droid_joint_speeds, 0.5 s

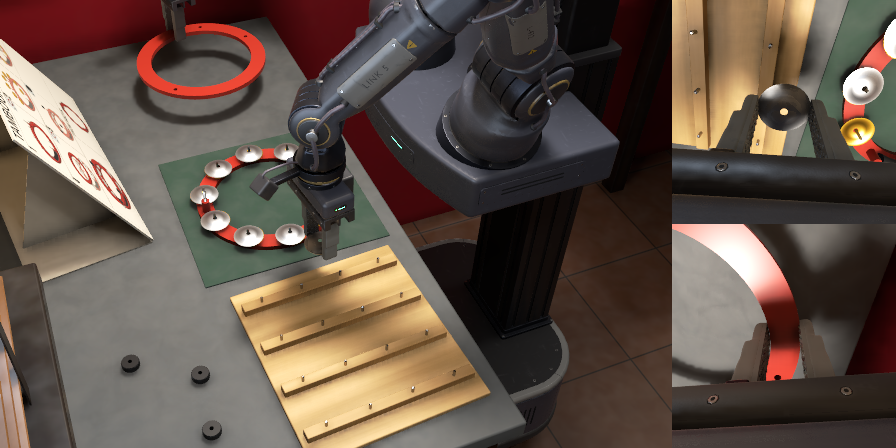R joints 21 31 -7 99 -21 42 -25, 432 -402 873, 0 0 -100, 22 -97 0, 25. L joints 13 27 11 121 -42 40 39, 380 235 887, 0 0 -100, 14 -99 0, 43. Torso joints 528. Camera 681 1041 1766, -27 -66 -70, -93 37 0

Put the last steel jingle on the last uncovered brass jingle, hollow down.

[0.00, 0.01, 0.00, 0.00, 0.00, -0.01, 0.00, 1.00, -0.51, 0.13, 0.03, 0.18, -0.13, -0.07, 0.79, 0.64, 0.002]
